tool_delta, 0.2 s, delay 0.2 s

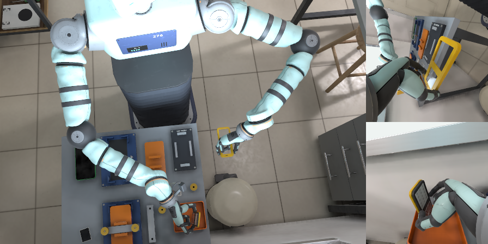R 48 1099 -56, 79 61 -10, -13 0 -99, 26, tips 12 14 91, 13 67 92, 5 38 52. L 168 1105 181, 5 87 -49, 99 0 11, 28, tips 13 -12 104, 13 -68 105, 5 -38 52. Camera 1179, 0 97 26, 100 0 0

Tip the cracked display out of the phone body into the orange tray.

R499500499500533499485t501513495i503485494m500500500 L500500500500500500486t501478495i502522496m500500499
